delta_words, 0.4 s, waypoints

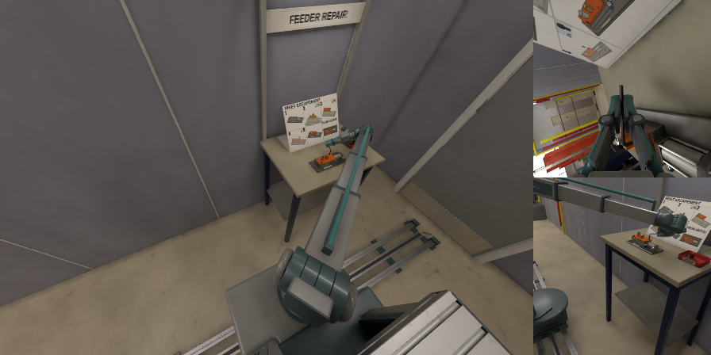R 396 750 904, -87 49 3, 49 87 -2, 3. Base. Camera 1679, 0 77 64, 100 0 0

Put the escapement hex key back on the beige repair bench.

R right 3 up 6 near 3 tipaway 6 cw 3 tipright 1 close 3 B500500500
